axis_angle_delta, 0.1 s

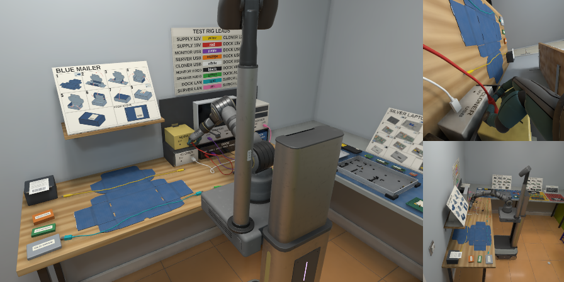R 633 -3 121, 51 1 -86, -1 100 0, 2, tips 15 29 90, 16 47 91, 5 38 51. Base. Camera -639 595 753, 80 -45 -40, -50 -87 -1

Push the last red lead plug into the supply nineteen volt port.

position: 0.6 -0.1 0.1; rotation: 0.16 -0.57 -0.81 0.1; gripper: 0.0; thumb: 0.1 0.8 -0.3; index: 0.2 -0.8 -0.5; middle: 0.0 0.0 0.1
